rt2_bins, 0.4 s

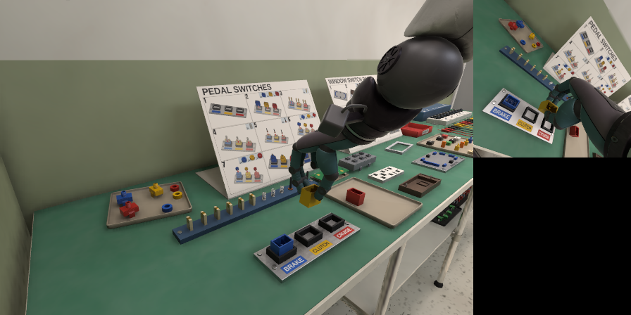R 368 -215 114, 1 -11 -99, 92 -39 5, 17, tips 15 31 123, 23 62 125, 6 62 125, -10 43 56, -22 41 51. Base. Camera 265 191 330, 50 -78 -36, -84 -54 0

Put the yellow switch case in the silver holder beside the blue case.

0 125 132 102 90 126 124 251 128 128 128 128 128 128 128 128 128 128 128 128 128 128 128 128 128 128
